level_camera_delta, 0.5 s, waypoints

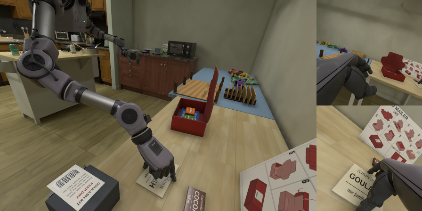R 35 409 328, 2 100 -1, 87 -3 -49, 64, tips 14 -10 124, 25 95 127, 5 43 67, -11 40 59, -27 37 54. L -187 196 1211, 24 50 -83, -96 26 -12, 33, tips 15 -23 124, 23 -71 125, 5 -71 125, -13 -71 122, -33 -72 109. Base. Camera 1241, 3 44 90, 100 -7 0

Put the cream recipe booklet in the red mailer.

R498487501500500500485t500515504i499491502m500501496r500502497l500502497 L500500500500500500501t500500500i500500500r500500500l500500500 B500500500
